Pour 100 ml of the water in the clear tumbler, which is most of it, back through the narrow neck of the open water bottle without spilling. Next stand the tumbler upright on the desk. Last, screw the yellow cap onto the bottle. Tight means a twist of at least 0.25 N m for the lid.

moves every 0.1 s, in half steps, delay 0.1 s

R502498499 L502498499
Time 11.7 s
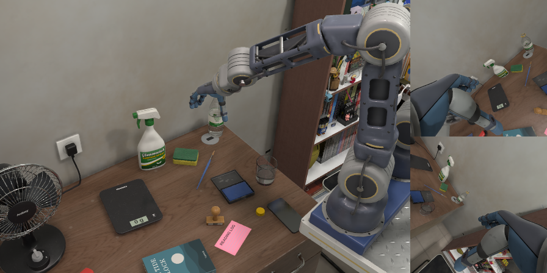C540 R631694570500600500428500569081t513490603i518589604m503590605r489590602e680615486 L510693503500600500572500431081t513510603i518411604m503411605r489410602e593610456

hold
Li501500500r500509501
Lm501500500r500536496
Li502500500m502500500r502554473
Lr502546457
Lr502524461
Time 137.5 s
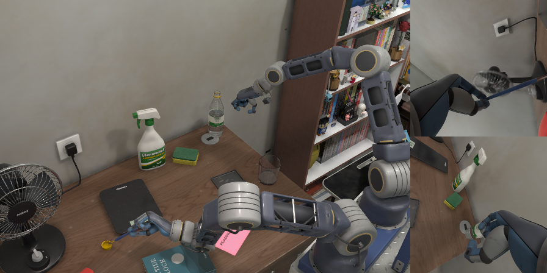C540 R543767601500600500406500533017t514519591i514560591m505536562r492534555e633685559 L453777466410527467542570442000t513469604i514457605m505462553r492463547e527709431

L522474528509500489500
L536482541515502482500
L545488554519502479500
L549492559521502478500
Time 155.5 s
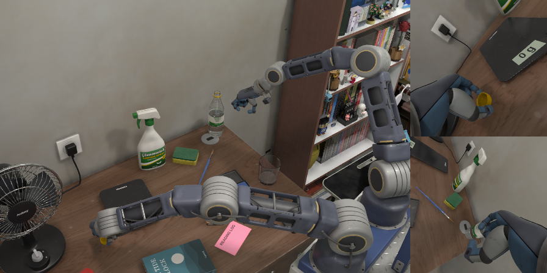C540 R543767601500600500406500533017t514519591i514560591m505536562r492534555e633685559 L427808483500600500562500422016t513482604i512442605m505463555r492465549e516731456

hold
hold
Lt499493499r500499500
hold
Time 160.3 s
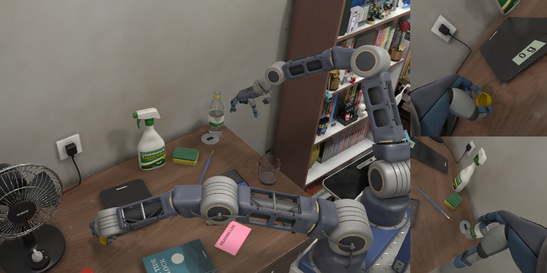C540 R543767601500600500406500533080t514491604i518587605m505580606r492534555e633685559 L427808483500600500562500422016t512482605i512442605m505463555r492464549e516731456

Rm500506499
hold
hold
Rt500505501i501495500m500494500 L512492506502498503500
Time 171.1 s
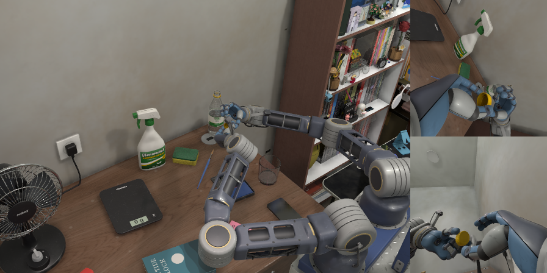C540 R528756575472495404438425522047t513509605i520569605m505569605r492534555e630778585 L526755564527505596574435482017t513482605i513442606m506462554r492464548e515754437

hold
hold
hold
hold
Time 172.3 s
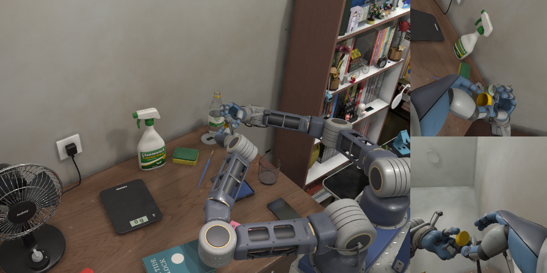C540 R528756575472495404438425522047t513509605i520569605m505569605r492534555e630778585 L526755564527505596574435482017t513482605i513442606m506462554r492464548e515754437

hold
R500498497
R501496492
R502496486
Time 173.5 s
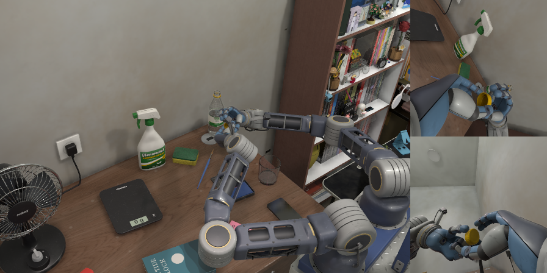C540 R527755567472495404438425522047t513509605i520569605m505569605r492534555e632776586 L526755564527505596574435482017t513482605i513442606m506462554r492464548e515754437

hold
hold
hold
hold
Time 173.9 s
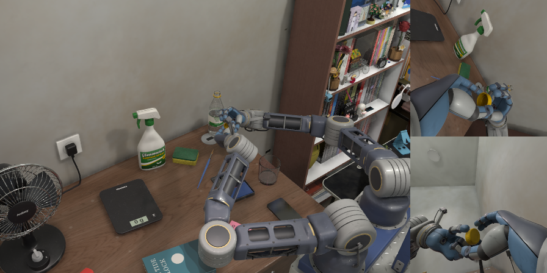C540 R527755567472495404438425522047t513509605i520569605m505569605r492534555e632776586 L526755564527505596574435482017t513482605i513442606m506462554r492464548e515754437

hold
hold
hold
hold
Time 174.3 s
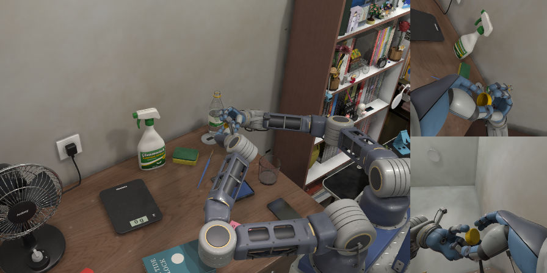C540 R527755567472495404438425522047t513509605i520569605m505569605r492534555e632776586 L526755564527505596574435482017t513482605i513442606m506462554r492464548e515754437

hold
hold
hold
hold
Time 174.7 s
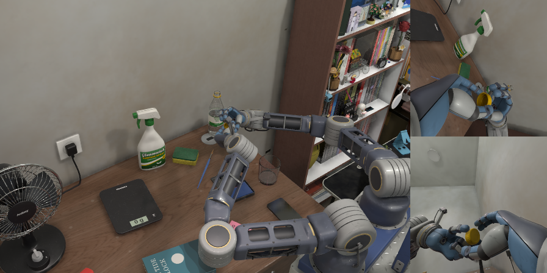C540 R527755567472495404438425522047t513509605i520569605m505569605r492534555e632776586 L526755564527505596574435482017t513482605i513442606m505462554r492464548e515754437

hold
hold
hold
hold
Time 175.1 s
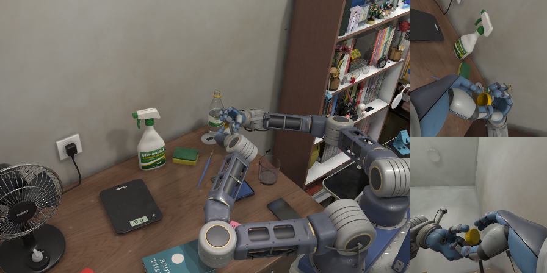C540 R527755567472495404438425522047t513509605i520569605m505569605r492534555e632776586 L526755564527505596574435482017t513482605i513442606m506462554r492464548e515754437

hold
Rt500505500i500495500m500495500
hold
Rt500505500i500495500m500495500
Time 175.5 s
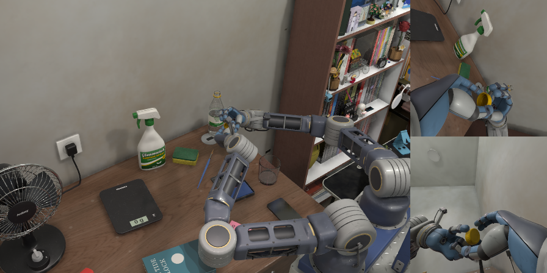C540 R527755567472495404438425522044t513511605i520567605m505567605r492534555e632776586 L526755564527505596574435482017t513482605i513442606m506462554r492464548e515754437

Rt500504500i500495500m500495500
Rt500504500i500495500m500495500
Rt500504500i500495500m500495500
Rt500504500i500495500m500495500
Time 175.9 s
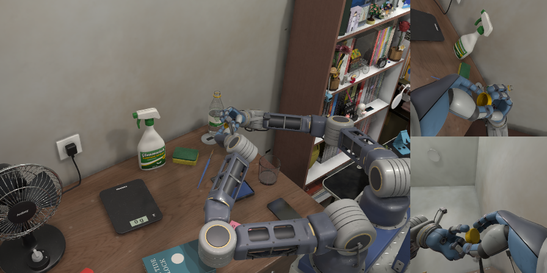C540 R527755567472495404438425522032t513516605i520561605m505561605r492534555e632776586 L526755564527505596574435482017t513482605i513442606m506462554r492464548e515754437

Rt500504500i500495500m500495500
R500498497t500505500i500495500m500495500
Rt500504499i500498499m500498499
Rt501512497i499495498m500495498r500500498
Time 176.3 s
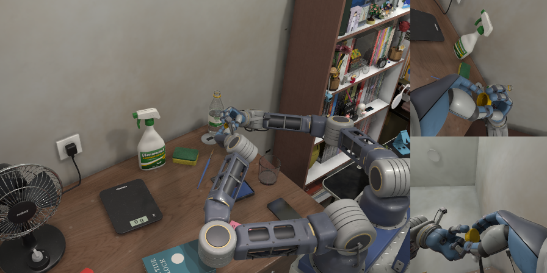C540 R527755567472495404438425522026t513518605i520557606m505557606r492534555e632776586 L526755564527505596574435483017t512481605i513442606m506462554r492464548e515754437

Rt501519494i498492497m500492496
R502498499t501520494i498491497r500500497
Ri499490497m500490496
Rr500500498
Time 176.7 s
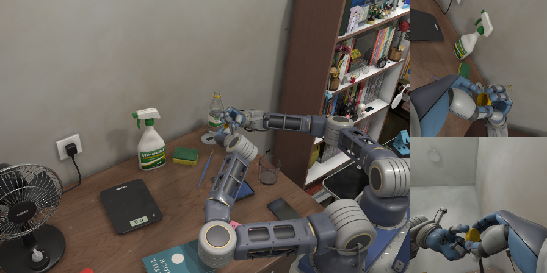C540 R527755567472495404438425522024t513521604i520557605m505557605r492534553e632776586 L526755564527505596574435482017t513481605i513442606m506462554r492464548e515754437

Rm500490497r500500498
Ri498490498r500500498
hold
Rr500500498
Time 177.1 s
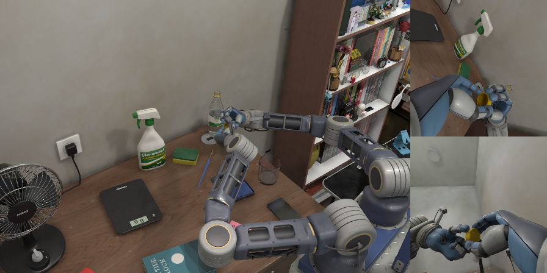C540 R527755567472495404438425522024t513520604i521557605m505557605r492534551e632776586 L526755564527505596574435482017t513481605i513442606m506462554r492464548e515754437

hold
hold
Rr500501498
hold
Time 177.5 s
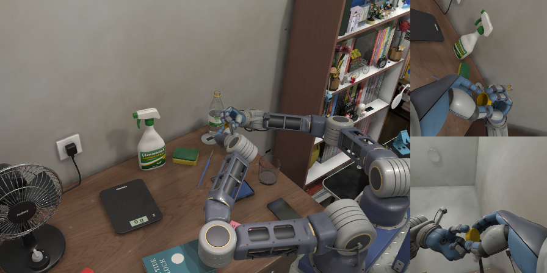C540 R527755567472495404438425522024t513520604i520557605m505557605r492534549e632776586 L526755564527505596574435482017t513481605i513442606m506462554r492464548e515754437

hold
hold
Rr500501499
hold
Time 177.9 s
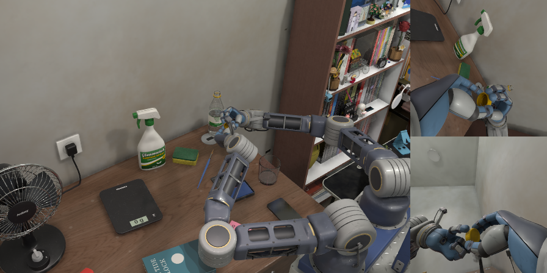C540 R527755567472495404438425522024t513520604i520557605m505557605r492535547e632776586 L526755564527505596574435482017t513481605i513442606m506462554r492464548e515754437

hold
hold
Lt502493499r500500501
hold
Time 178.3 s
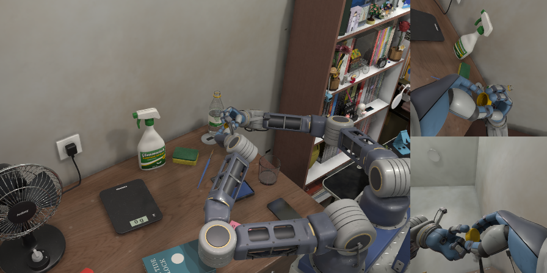C540 R527755567472495404438425522024t513520604i520557605m505557605r492536547e632776586 L526755564527505596574435482017t513481605i513442606m506462554r492464548e515754437

hold
hold
hold
hold
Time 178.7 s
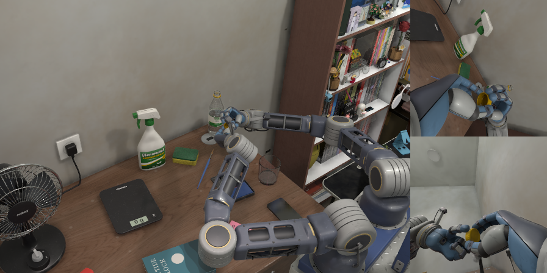C540 R527755567472495404438425522024t513520604i520557605m505557605r492536547e632776586 L526755564527505596574435482017t513481605i513442606m506462554r492464549e515754437

hold
hold
hold
hold
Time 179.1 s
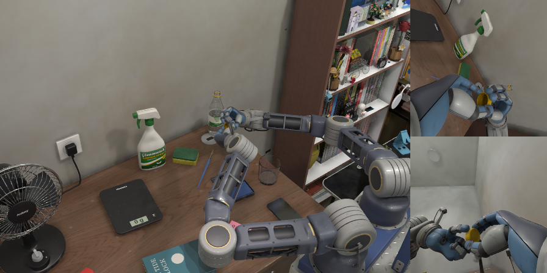C540 R527755567472495404438425522024t513520604i520557605m505557605r492536547e632776586 L526755564527505596574435482017t513481605i513442606m506462554r492464549e515754437

hold
hold
hold
hold
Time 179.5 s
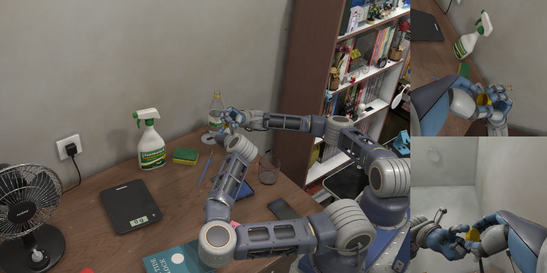C540 R527755567472495404438425522024t513520604i520557605m505557605r492536547e632776586 L526755564527505596574435482017t513481605i513442606m506462554r492464549e515754437

hold
hold
hold
hold
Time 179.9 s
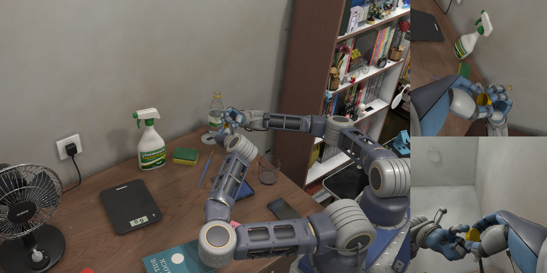C540 R527755567472495404438425522024t513520604i520557605m505557605r492536547e632776586 L526755564527505596574435482017t513481605i513442606m506462554r492464549e515754437

hold
hold
hold
hold
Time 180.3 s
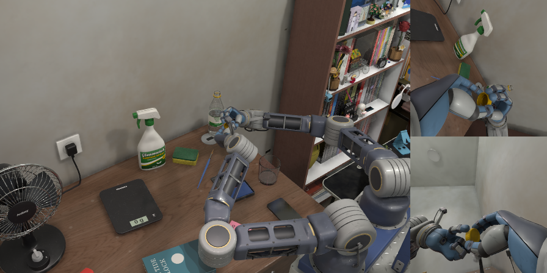C540 R527755567472495404438425522024t513520604i520557605m505557605r492536547e632776586 L526755564527505596574435482017t513481605i513442606m506462554r492464549e515754437

Lt500493498
hold
hold
hold
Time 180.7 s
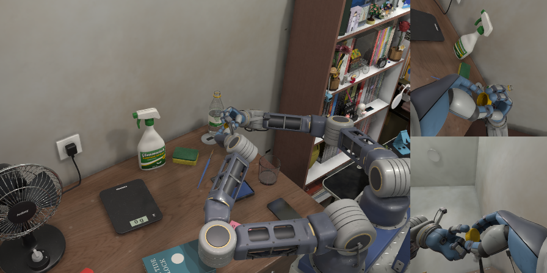C540 R527755567472495404438425522024t513520604i520557605m505557605r492536547e632776586 L526755564527505596574435482016t513481604i513442606m506462554r492464549e515754437

hold
hold
hold
hold
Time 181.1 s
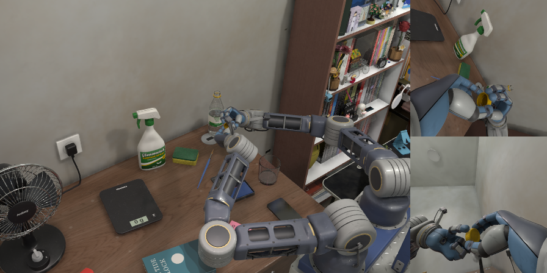C540 R527755567472495404438425522024t513520604i520557605m505557605r492536547e632776586 L526755564527505596574435482016t513481604i513442606m505462554r492464549e515754437

hold
hold
hold
Lt500496499i500504499
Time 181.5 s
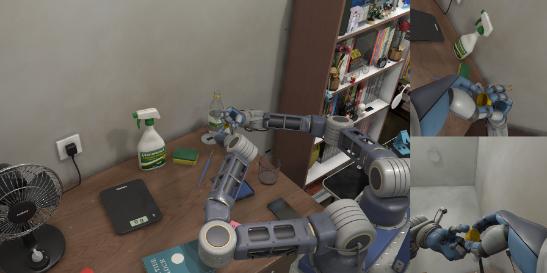C540 R527755567472495404438425522024t513520604i520557605m505557605r492536547e632776586 L526755564527505596574435482016t513481604i513442606m505462554r492464549e515754437

Lt500499500i500501500
Lt500502500i500498500
Lt500504500i500496500
Lt500507500i500492500m500500501r500500501
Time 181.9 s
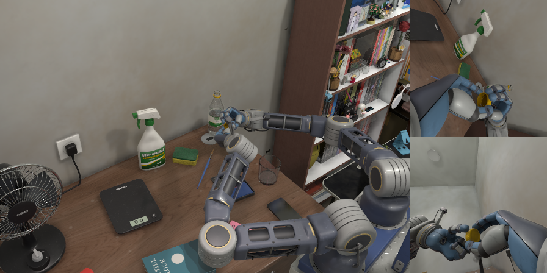C540 R527755567472495404438425522024t513520604i520557605m505557605r492536547e632776586 L526755564527505596574435482018t513482604i512441606m506462554r492464549e515754437

Lm500501504r500501504
Lt500502500i500496499m500501506
Lm500501506r500501504
R503498500 Lr500501503
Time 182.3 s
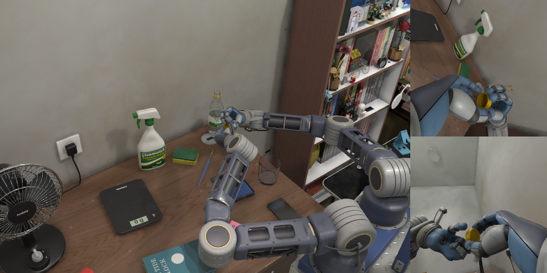C540 R527755567472495404438425522024t513520604i520557605m505557605r492536547e632776586 L526755564527505596574435482027t513488604i512434606m506463558r492465552e515754437

R505498507 L499498496m500500502
R506498515 L498500494r500500502
R510498528503500500500t502518495m499490496r500501500 L497502492500500503500r500500501
R512498535504500499500 L493508497499500506500m500500501
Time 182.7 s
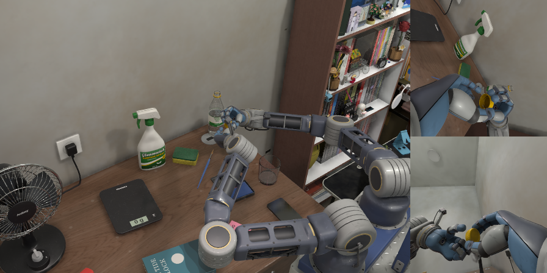C540 R528755569472495404438425522024t513520604i520557605m505557605r492536547e632775586 L525755563527505596574435482026t513487604i513434605m505464562r492466555e515754436

R516494537512500496500 L489518508501500512500
R519488538521500495500 L483530521500500517500
R521480534527500493500 L481538533500498522500
R521478529533500491500 L482540537502498523500e498540536
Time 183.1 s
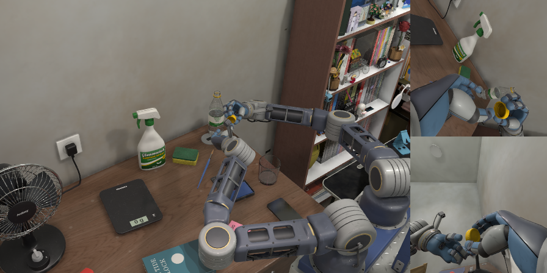C540 R531755577472504404436425515024t513520604i520557605m504557605r492537547e633769587 L523759565527507596579441483026t513487604i513434605m505464563r492466555e515756438

R522478528535500490500 L481542540502498523500e500546539
R522476528535500490500 L481542540502498523500e502544538
R522476528535500490500 L481540540500498522500e503538539
R521478527535498490500 L484536543500498522500
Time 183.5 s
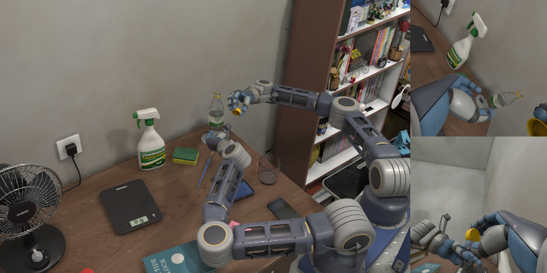C540 R535751584474530408431428497024t513520604i520557605m504557605r492537547e634756589 L518769574524510597588456483026t513487604i513434605m505464563r492466555e515765445

R521478527535498490500 L490532548500500522500
R520476525538500491500 L494528551502500520500
R520478525538500491500 L498526553501498519500e505514553
R520478525535500490500 L500522556501498519500e504500558
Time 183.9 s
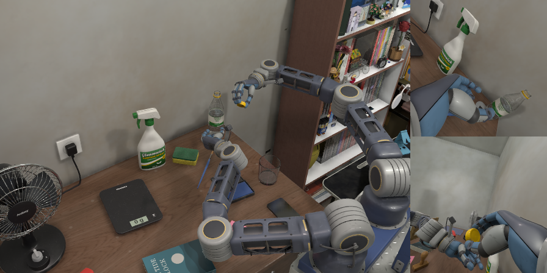C540 R540748591477555420426437478024t513520604i520557605m504557605r492537547e634742589 L515777585522514597594470483026t513487604i513434605m505464563r492466555e516771455

R520482525535500490500 L501520558501498519500e508504560
R523484526535500490500 L501522558501498519500
R522484524535500490500 L500522556501498519500e513508557
R520486525538500491500 L501522553501498519500e511494558
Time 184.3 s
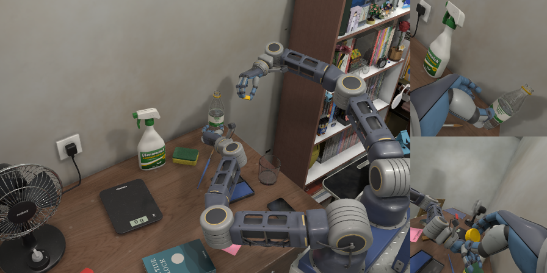C540 R544745597482576437422450463024t513520604i520557605m504557605r492537547e633731587 L515782598518516597597484484026t513487604i513434605m505464563r492466555e518773468

R520486525538498491500 L501518550501498519500
R520488525535498490500t500518495m501491497 L501516543501500516500
R519488523535500490500 L502512530500500510500
R520488522535500490500 L500504517499500506500
